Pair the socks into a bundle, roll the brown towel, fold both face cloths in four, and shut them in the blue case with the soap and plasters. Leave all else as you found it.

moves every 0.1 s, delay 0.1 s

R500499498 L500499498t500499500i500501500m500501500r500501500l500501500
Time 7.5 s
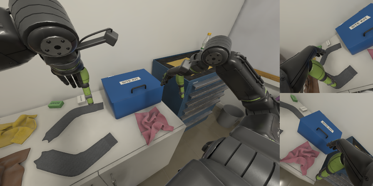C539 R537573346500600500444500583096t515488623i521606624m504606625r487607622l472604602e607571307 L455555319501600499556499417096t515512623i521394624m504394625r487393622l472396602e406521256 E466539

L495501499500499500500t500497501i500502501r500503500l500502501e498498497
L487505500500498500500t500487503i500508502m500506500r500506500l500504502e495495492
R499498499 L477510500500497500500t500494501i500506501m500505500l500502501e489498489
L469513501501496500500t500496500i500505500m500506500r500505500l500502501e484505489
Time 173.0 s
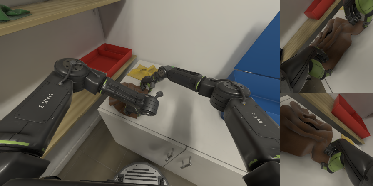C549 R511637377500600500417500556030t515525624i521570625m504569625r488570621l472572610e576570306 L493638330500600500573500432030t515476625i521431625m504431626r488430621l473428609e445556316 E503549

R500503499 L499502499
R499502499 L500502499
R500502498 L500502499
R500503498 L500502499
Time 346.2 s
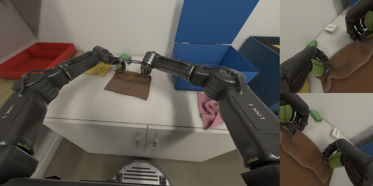C549 R506613390493599511503490599000t518544622i523559626m504559626r487553622l473555609e567560310 L469614399511599507461511408006t517460622i519439625m504439625r487443622l472443610e415564309 E503549

R501492507515499497500 L500492504515499496500
R501494504515498497500i497480492 L500493503515499496500t502472486m500511495r500503499l500501500
R501494502515498497500e505503499 L501494502514498497500i502522492
R501494501514498498500l500499500e505503499 L500494501514498497500
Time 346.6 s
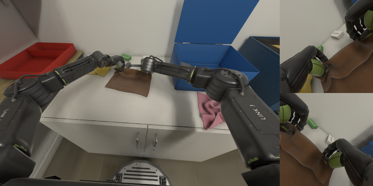C549 R507609394497595531501469595000t518545621i522560626m504559626r487553621l473555609e570561309 L470611402515595528464532412005t517459622i518439626m504439626r487444623l472444610e409567306 E503549

R501494500514499498500e503506499 L500494499514498497500i502523491
R501496499514499498500m501489495e502508499 L500494499515499497500t502472486m501512495r501503499
R500496498514499498500 L501495499515499498500l500501500
R500497495515499498500r500499500 L499498495515499498500
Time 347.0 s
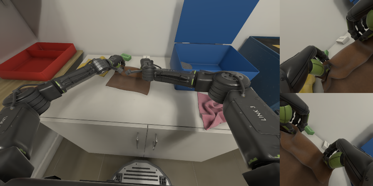C549 R507607396500586551497449586000t517545621i520560626m504559626r487553621l473554609e572562309 L470608403518586548468551420004t518459622i523440626m504440626r487445622l472445609e405575301 E503549

R499497488516499497500 L499497489516500497500i496522491r500503499
R498497482514500498500 L497498483515499498500t501472485m501512494
R497498479510500499500 L496498480510499499500
R498500479505500499500m500488495e504504498 L497500480505500499500l500501500
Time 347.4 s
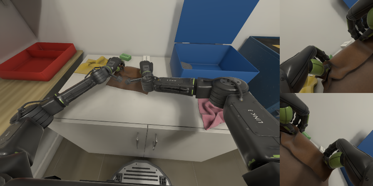C549 R507606392502573568494432573000t517546621i520560626m504559626r487552621l473554609e574568308 L469607400521573565470568433003t519458622i524439627m504440626r487446622l472446609e404590293 E503549

R498504480e502502499 L498503480i496523490r501503499
R498505482499500500500e502503499 L498506481500500500500
R499507485497500501500i500479491e501504499 L498507485497499501500
R500507489496500501500 L499507489496500501500
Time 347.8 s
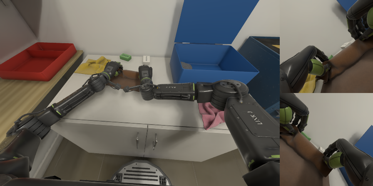C549 R505607384503570571494429570000t517546621i520560626m503558626r487552621l473554609e575569307 L468608392521570568471571436003t517457622i519439626m505440626r487446622l472447609e401596286 E503549

R500506493495500501500 L499506493496500501500
R500504496 L499504495496500501500m500512495
hold
hold
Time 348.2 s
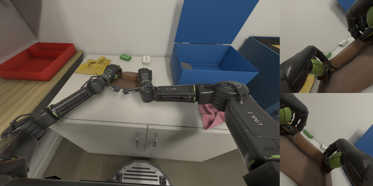C549 R505610381502574567495433574000t517546621i520560626m503558626r487552621l473554609e576570307 L467612388520574564470567432003t516458622i518440626m504440626r487447622l472447609e398594285 E503549

hold
hold
R501499497499501500500 L501500498
R501500495 L500501497499500500500
R500501494499501500500 L500501496499501500500
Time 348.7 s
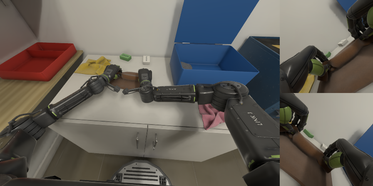C549 R505610380502575566495434575000t517546621i520560626m503558626r487552621l473554609e576570307 L467612388520575563470566431003t516458622i518440626m504440626r487447622l472447609e398594285 E503549

R500502494498501500500 L500501496499501500500
R500501494498501501500 L500501495498501500500
R500501494 L500501495
Rt503525486
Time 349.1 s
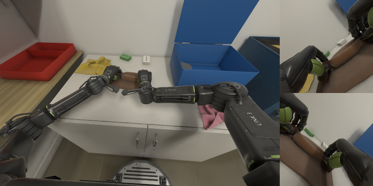C549 R504611378502576565496435576000t517546621i520560626m503558626r487552621l473554609e576571307 L467613386521576561469565430003t516458622i518440626m504440626r487447622l472447609e397593285 E503549

hold
R501499499
hold
Rt502522489i500480492m501490495 Lt503475488i502521492m501511495
R501499499499500500500t501515493i501485494m501492496 L501499499499500501500t502481492i502518494m501509496
R501499499498500500500t501512495i501486495 L501499499498500501500t501483493i502516494m500508496e498491505
R501497499496500501500t500508497i500489496m501494497r500502500l500501500 L501498499496500501500t500488495i502513495m500507497r500500499l500498500e497488506
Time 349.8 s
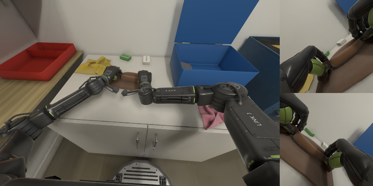C549 R504612377502577564496436577000t517545621i520560626m503558626r487552621l473554609e576571307 L467613386521577561469564430003t517458623i519440626m504440626r487447622l472447609e396592285 E503549

R501497498495500501500t498496501i500496499m500500499r500507500l499506500 L501497499495500501500t498500500i501504498m500501499r500494500l500493500e497487507
R501497498494500501500t497488502i500501499m500503499r501508500l500508500 L502497498493500501500t498508501i500499499m500498499r500492499l500489500
R501497497492500502500t497487502i500503499m500505499r500509500 L501497497492500502500t497510501i500496499m500497499r500491500
R501496497490500502500t498486502i500507500m500507500r500508500l500508500 L500496496490500502500t498511500i500494499m500495499r500492500l500493500
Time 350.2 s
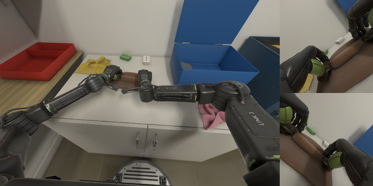C549 R504611377502581558497442581004t516539623i521559626m504559625r487558621l472559609e577570307 L467613385520581555468558425008t517463624i521440626m504439626r487442622l472440609e395587288 E503549

R501495497489501502500t500492500m500506500r500506500l500507500e501489502 L501495496489500502500t498510500i500493500m500494500r500494500l500494500
R501495497488501502500t500494500i500505500m500505500r500506500l500508500e501487502 L501495496488500503500t499506500m500494500r500495500l500494500
R500495496486500503500t500496500i500504500m500504500r500505500l500506500 L500495495486501503500t500505500i500494500m500494500r500494500l500493500
R500494495485500503500t500496500i500505500m500505500r500505500l500505500 L500494495485501503500i500496500
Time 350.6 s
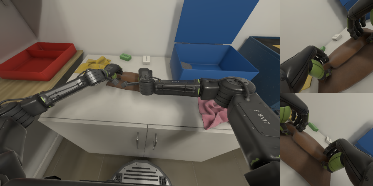C549 R504610375499590544499456590025t515527624i521566625m504566625r487566621l473568609e577565307 L466612383517590541466544417027t514475624i521433625m504432625r487433621l472431610e394578292 E503549

R501494495486500502500t500495500i500505500m500505500r500505500l500505500 L501493495485500503500t501505500i500495500m500495500r500494500l500494500
R501492496486500502500t500495500i500505500m500505500r500505500l500505500 L501492495486500503500
R501490497486500503500t500496500i500504500m500504500r500504500l500504500 L500490496486500503500t500504500i500496500m500497500r500496500l500496500
R501486500487500503500r500503500 L501485500486500503500
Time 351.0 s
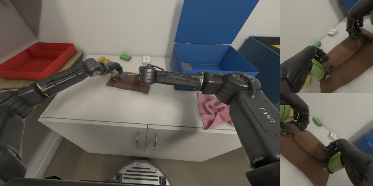C549 R504609373495597524500476597036t515521624i521572625m504572625r487573621l473575609e578562308 L466610381513597520465524410038t515480624i521427625m504426625r487426622l472424610e396570296 E503549

R502481505487500502500 L503480504487500502500
R503483511489500502500 L504483510490500502500
R503489515492500502500i500499500m500499500r500499500 L504489515492500502500t500499500r500503500l501503500
R505495519495501501500 L504494519494500501500t500494500i500502500m500501500r500502500l500501500
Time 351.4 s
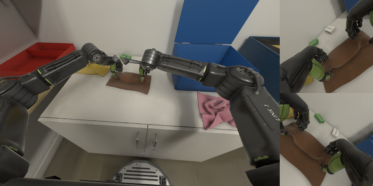C549 R504602374491600505501495600041t515519624i521575625m504575625r487576621l473577609e575557309 L466604382510599502464505407042t515482624i521425625m504425625r487424622l472422610e402564302 E503549

R505498521497501500500t501501500m501500500l500499500 L504497520496500501500t500498500l500501500
R504501519499500500500m500499500r500499500e487499503 L504502518498500501500t500496500
R503504515t500501500m500500501e490501502 L504504514499500501500t500502500m500501500
R503505510t500505500i500497500m500499500e492502502 L502505509
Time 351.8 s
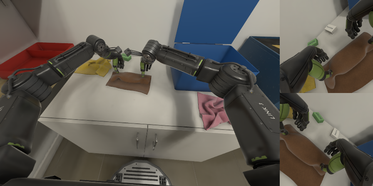C549 R505602382490600499501501600039t515520624i521574625m504574625r487575621l473577609e570556310 L468603391509599494464498407037t515478624i521426625m504426625r487426622l472424610e412562308 E503549

R502505506t500501500i500499500 L502504505500500500500
R502502503 L501502502
Rt500498500i500501500
R501499499
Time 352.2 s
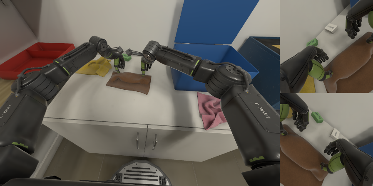C549 R506604386490600499501501600036t515521624i521572625m504573625r487574621l473576609e568557310 L468606394508599493464497407038t515480624i521427625m504427625r487426622l472424610e416563310 E503549

hold
L501499499
R500503499499500500500 L500502500
R501507500t500501500i500499500r500499500l500499500 L500506500i500499500l500501500
R501510500498500501500 L500511500499500500500t500495500i500502500m500501500
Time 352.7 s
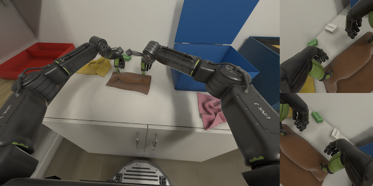C549 R506605386490600499501501600038t515520624i521573625m504573625r487574621l473576609e568557310 L468606394508599494464497407038t515480624i521427625m504427625r487426622l472424610e416563310 E503549

R501512500497500501500 L500513500498500501500t500500501i500499500m500499500r500502500l500502500
R501513500496500501500m500499500 L500514499t500496500i500502500m500501500r500505500l500505500
R501513501497500501500 L500513499499500500500t500501500i500501500r500501500l500500499
R500510500498500500500 L500510500i500501500r500499500
